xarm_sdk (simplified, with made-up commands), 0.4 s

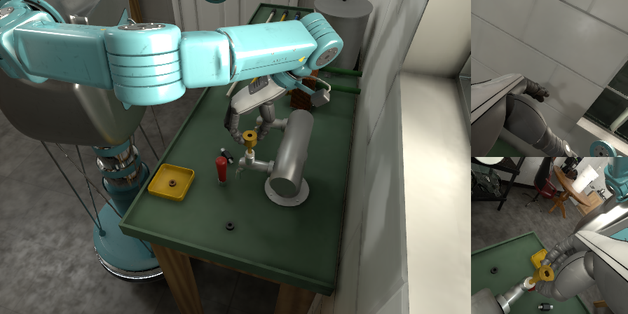R 458 -263 243, 0 0 -100, -100 -6 0, 22, tips 14 29 124, 24 66 125, 7 66 125. L 486 -4 551, 36 -86 -35, -92 -38 -1, 96, tips 15 12 123, 21 -106 124, 4 -106 125. Base. Camera 453 -746 704, -4 68 -74, 100 4 -2
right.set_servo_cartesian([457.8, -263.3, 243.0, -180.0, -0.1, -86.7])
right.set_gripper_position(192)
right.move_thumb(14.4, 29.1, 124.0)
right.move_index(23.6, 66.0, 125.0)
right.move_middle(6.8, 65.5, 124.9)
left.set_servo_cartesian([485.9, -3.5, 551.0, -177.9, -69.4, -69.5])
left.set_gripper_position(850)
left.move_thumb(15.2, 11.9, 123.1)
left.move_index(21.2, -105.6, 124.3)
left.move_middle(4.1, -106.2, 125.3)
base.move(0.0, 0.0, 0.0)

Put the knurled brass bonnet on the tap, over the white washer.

right.set_servo_cartesian([458.1, -263.3, 232.6, -180.0, -0.1, -86.7])
right.set_gripper_position(63)
right.move_thumb(15.5, 43.9, 119.9)
right.move_index(22.6, 59.1, 123.2)
right.move_middle(6.5, 57.8, 122.1)
left.set_servo_cartesian([486.1, -3.4, 550.9, -177.9, -69.4, -69.5])
